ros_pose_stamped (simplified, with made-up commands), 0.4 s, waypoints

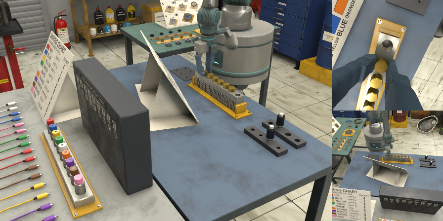R 336 206 93, -3 1 -100, -100 -1 3, 24. Base. Camera 1175 1394 726, -40 -77 -50, -88 47 -2
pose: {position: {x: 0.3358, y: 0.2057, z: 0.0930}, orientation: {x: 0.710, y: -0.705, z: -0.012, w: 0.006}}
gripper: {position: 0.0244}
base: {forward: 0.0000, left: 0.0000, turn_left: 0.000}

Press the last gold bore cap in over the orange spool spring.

pose: {position: {x: 0.3355, y: 0.2047, z: 0.0929}, orientation: {x: 0.710, y: -0.704, z: -0.013, w: 0.008}}
gripper: {position: 0.0395}
base: {forward: 0.0002, left: -0.0002, turn_left: 0.000}
